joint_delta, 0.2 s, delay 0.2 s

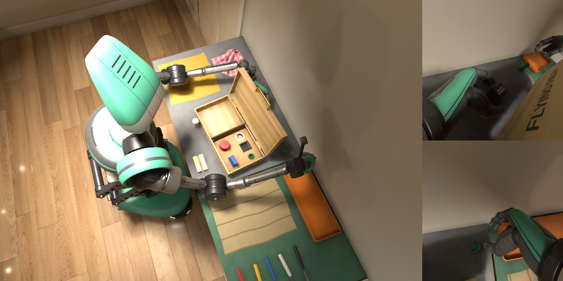R joints 66 21 3 72 31 -90 36, 708 -314 112, 8 57 -82, 87 -44 -22, 38, tips 15 20 124, 24 73 125, 7 74 125, -10 40 66, -22 39 60. L joints 68 10 -28 56 77 -72 20, 660 -13 47, -42 -75 -52, -91 35 23, 58, tips 15 -10 124, 24 -83 125, 6 -83 125, -10 -40 66, -22 -39 59. Torso joints 145. Base. Camera 210 -546 1230, 13 35 -93, 94 -34 0

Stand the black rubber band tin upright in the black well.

Rt500500500i500499500r500500500l500500499 L506478493480490517499485t500493500i500509500m500509500r500500499l500500499
